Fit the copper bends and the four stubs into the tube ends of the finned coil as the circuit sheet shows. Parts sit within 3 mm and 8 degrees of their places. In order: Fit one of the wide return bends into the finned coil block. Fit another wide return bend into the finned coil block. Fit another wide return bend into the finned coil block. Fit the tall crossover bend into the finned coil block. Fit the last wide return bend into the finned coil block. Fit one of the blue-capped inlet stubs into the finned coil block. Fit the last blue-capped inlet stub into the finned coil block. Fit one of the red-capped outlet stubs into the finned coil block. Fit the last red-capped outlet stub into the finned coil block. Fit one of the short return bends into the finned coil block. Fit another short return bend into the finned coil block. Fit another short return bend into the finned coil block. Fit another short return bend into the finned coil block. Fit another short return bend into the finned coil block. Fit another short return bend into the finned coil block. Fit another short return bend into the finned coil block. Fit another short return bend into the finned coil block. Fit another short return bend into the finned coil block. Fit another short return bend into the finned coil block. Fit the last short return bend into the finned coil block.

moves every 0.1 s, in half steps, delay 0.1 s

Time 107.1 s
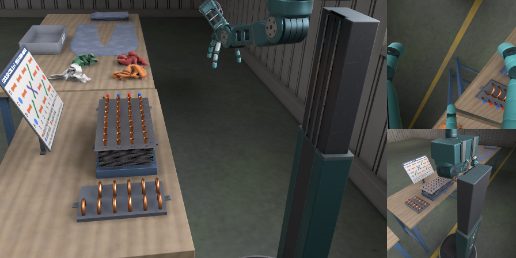C527 R540638695500600500401500488148t500416653i573542653m427542653e547595633

hold
R487500494500492500500t500506500i495497500m505497500
R468502484500480500500t500512500i490494500m510494500
R453506477500470500500t500511500i490494500m510494500
R446506474500466500500t500508500i491495500m509495500
R444506472500464500500t500506500i491495500m509495500
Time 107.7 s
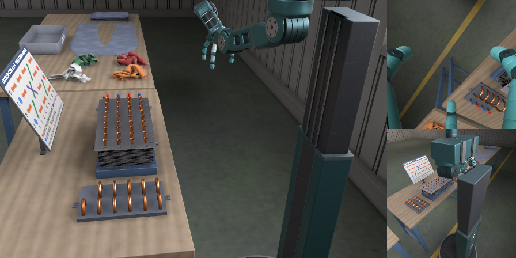C527 R533638691500600500404500471127t500428653i562536653m438536653e544599630

R446504472502464502500t500505500i491495500m509495500
R446504470502464502500t500506500i491495500m509495500
R447506468500464500500t500507500i491495500m509495500
R445506466500464500500t500508500i490494500m510494500
R444506463500464502500t500508500i490494500m510494500
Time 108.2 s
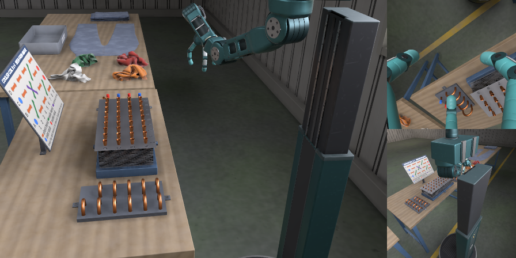C527 R519640684499600501418500443102t500437653i550529653m450529653e537607622

R442506459500464502500t500508500i490494500m510494500
R445506457502466500500t500508500i490494500m510494500
R444506451502466500500t500508500i489494500m511494500
R444508447500464502500t500510500i489494500m511494500
R444508441500464502500t500512500i489493500m511493500
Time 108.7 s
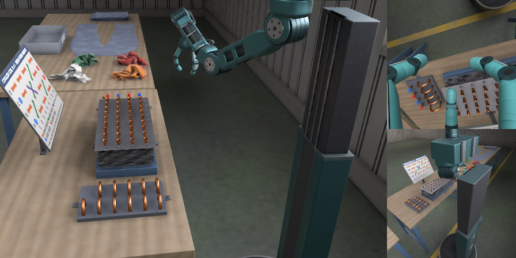C527 R504641672499600501441500419070t500450653i535520653m465520653e532614612

R445508435502464500500t500512500i489494500m511494500
R446508427502464500500t500513499i494497499m505497499
R446508419500466502500t500513499i496497499m504497499
R449508412500468502500t500507499
R452508408500468500500t500506497i488493495m513493495
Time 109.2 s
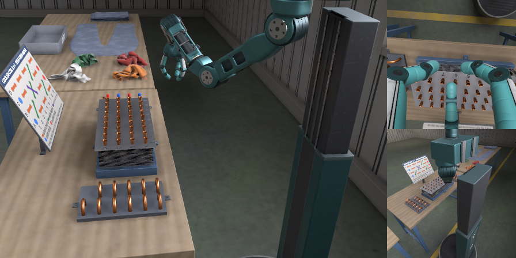C527 R487644651497600501474501403035t500471652i521512652m478512652e527622600

R456508407500470500500t500501500i499500500m501499500
R460508405500474500500t500502501
R464508408502478502500
R469508415502480502500i501501501m499501501
R473506426500484500500t500508497i488493495m512493495
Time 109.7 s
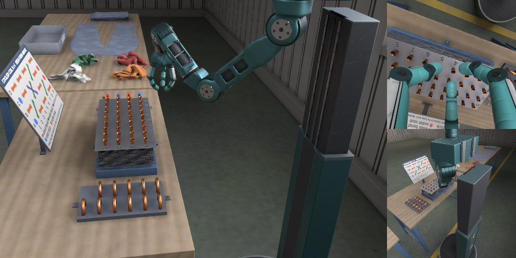C527 R477646628496600502498502400030t500475652i519511652m481511652e525629585

R476504439498486500500t500502500i501500500m499500500
R484504452498490500500
R488504465500492500500
R491502480
R497500493
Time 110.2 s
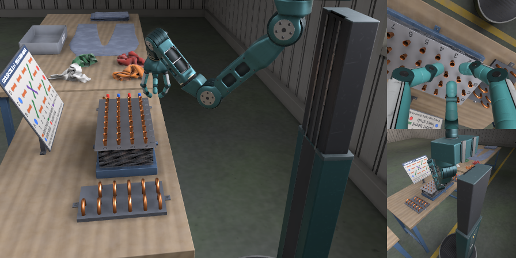C527 R471647611496600502510503401028t500477652i520511652m481511652e524631576

hold
hold
hold
B500500496
B500500490
B500500483
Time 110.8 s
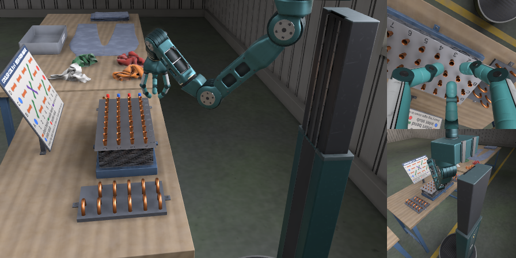C527 R471647611496600502510502401029t500477652i520512652m480511652e524631576

B500500477
B500500470
B500500464
B500500458
R502500500 B500500453
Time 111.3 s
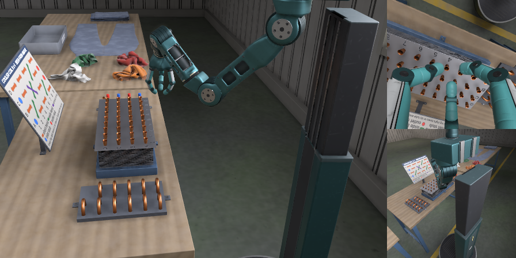C527 R477647623496600502500502400029t500477652i520512652m480511652e526631583

B500500448
R502500502 B500500443
B500500437
B500500433
B500500430
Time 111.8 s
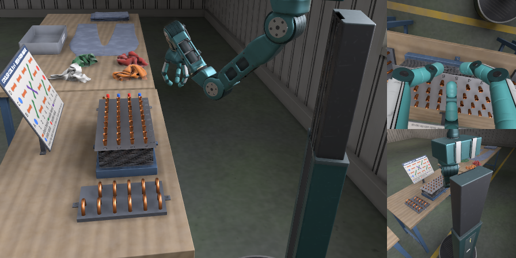C527 R493647647497600503480502402029t500477652i520512652m480511652e532631597

B500500427
B500500423
B500500421
B500500419
B500500417
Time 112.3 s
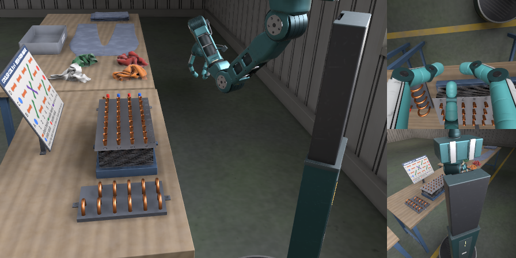C527 R518647670498600504456502410029t500477652i520512652m480511652e545631614

B500500415
B500500415
B500500416
B500500416
B500500417
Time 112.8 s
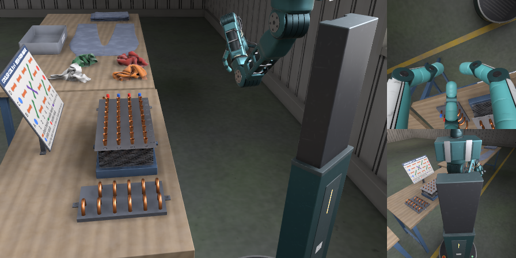C527 R557647690499600504430502429029t500477652i520512652m480511652e565631628

B500500419
B500500421
B500500423
B500500426
B500500430
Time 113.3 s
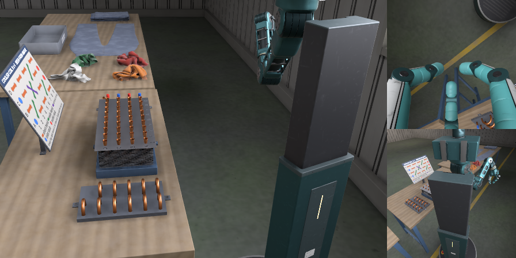C527 R602647696500600504410502456029t500477652i520512652m480511652e587631634

B500500434
B500500439
B500500443
B500500448
B500500454
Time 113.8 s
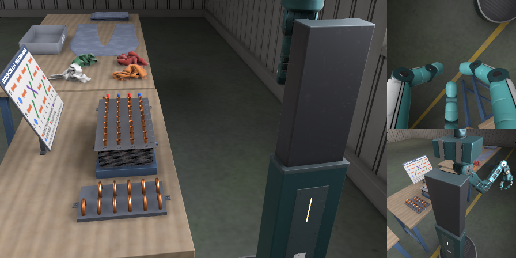C527 R635647691501600504402502479029t500477652i520512652m480511652e605631635

B500500460
B500500465
R498498500 B500500471
B500500478
R498500502 B500500485
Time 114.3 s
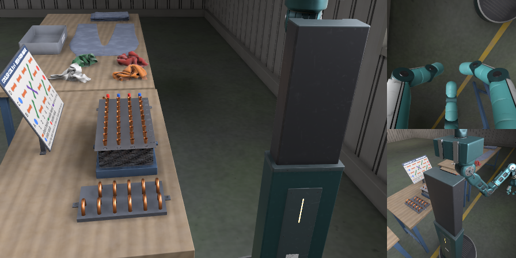C527 R654647683502600504400502494029t500477652i520512652m480511652e616631632

B500500491
R498500502 B501500497
B505500503
B512500508
B519500513
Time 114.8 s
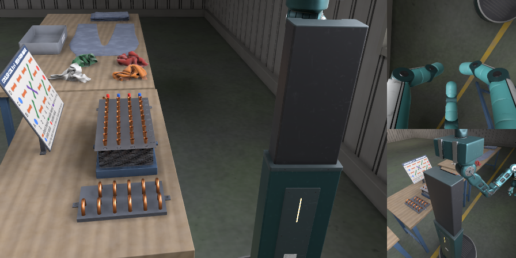C527 R657647682502600504400502497029t500477652i520512652m480511652e618631633

B527500517
B534501522
R497502506 B540501526
B546501528
B552501530
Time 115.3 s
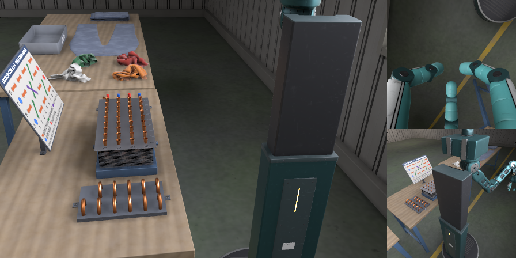C527 R649647699502600504400502491029t500477652i520512652m480511652e612631650

B557502535
B561502538
B565502539
B567503541
R498500502 B569503543
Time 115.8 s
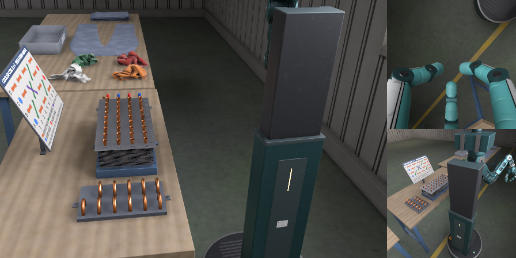C527 R627647735501600504402502478029t500477652i520512652m480511652e596631683

B571503542
B572503542
B571503543
B569503542
B567503540
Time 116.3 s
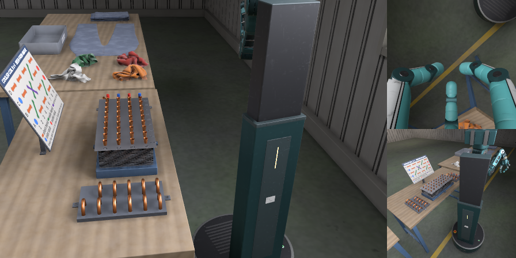C527 R589647780501600504408502461029t500477652i520512652m480511652e571631719

B565503539
B562502536
B558502533
B553502532
B547502529
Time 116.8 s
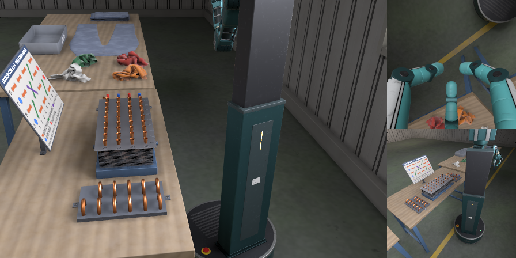C527 R552647811500600504415502448029t500477652i520512652m480511652e543631748

B541501524
B535501520
B528501517
R505498497 B521501512
B513501507
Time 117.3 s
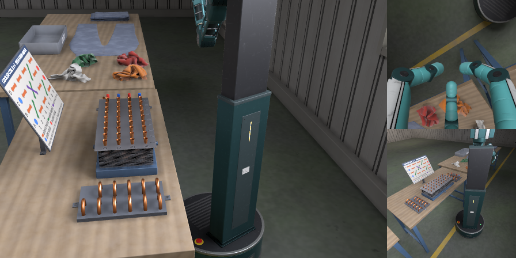C527 R529647826500600504420502441029t500477652i520512652m480511652e524631764

B506501504
hold
hold
hold
hold
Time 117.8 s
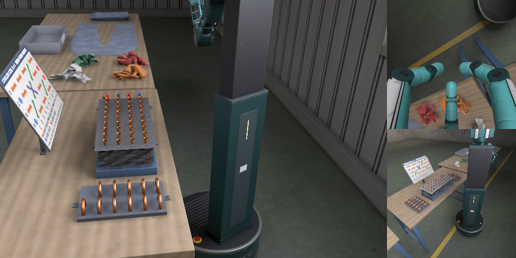C527 R524647830500600504421502439029t500477652i520512652m480511652e521631766

hold
hold
hold
hold
R485508479502492500500 B500500500
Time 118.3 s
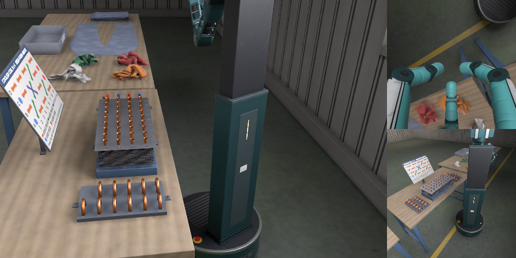C527 R523647830500600504421502439029t500477652i520512652m480511652e521631766

R467516457502484500500
R451526436502476500500
R441530424504470501500
R438534418504466501500
R438534416504466501500
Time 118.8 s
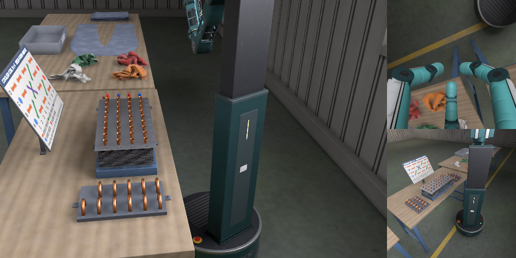C527 R514652817498600507432504426029t500477652i520512652m480511652e519640754

R438534416504466499500
R436534415504466499500
R436536415504468501500
R436534417504468501500
R438534416504466499500
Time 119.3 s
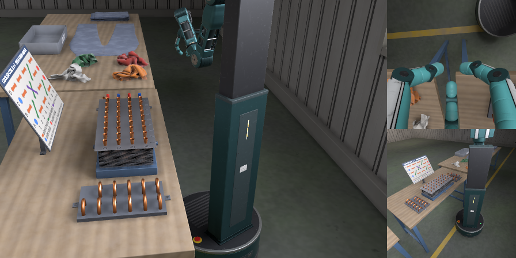C527 R497661794497599511459509409029t500477652i520512652m480511652e520649731

R438534416504466499500
R436536417504466501500
R436534417506468501500
R436534415506468499500
R436534417504466499500
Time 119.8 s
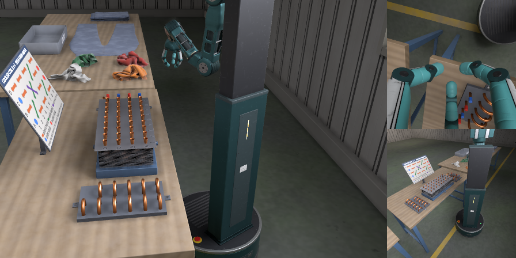C527 R479671771494599515490515402029t500477652i520512652m480511652e528652715

R436536417504466499500
R434536417505468497500
R436536417505468497500
R436534417507468497500
R437532420505468497500
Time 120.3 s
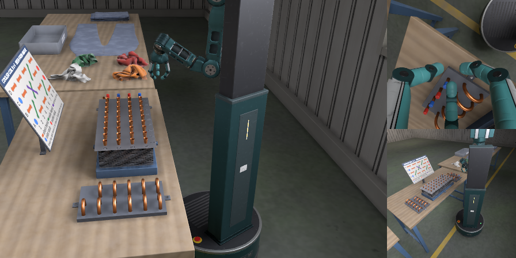C527 R462680747492598519521521404029t500477652i520512652m480511652e531652712

R442530427505470497500
R450526438504476499500
R460522450502480498500
R472520464500486498500
R482518476500490500500
